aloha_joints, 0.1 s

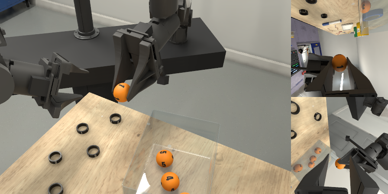R joints 20 28 86 45 30 2, 393 -24 186, -12 88 -47, -43 37 82, 51. L joints 26 -1 139 -34 70 -7, 437 60 182, 68 -70 -23, 72 69 3, 35. Camera 875 12 564, -73 16 -67, 21 98 0
[0.448, -0.011, 2.419, -0.590, 1.227, -0.121, 0.47, 0.343, 0.487, 1.500, 0.791, 0.522, 0.028, 0.68]

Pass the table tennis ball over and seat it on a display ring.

[0.448, 0.039, 2.502, -0.844, 1.160, -0.065, 0.46, 0.313, 0.593, 1.366, 0.823, 0.423, 0.104, 0.68]
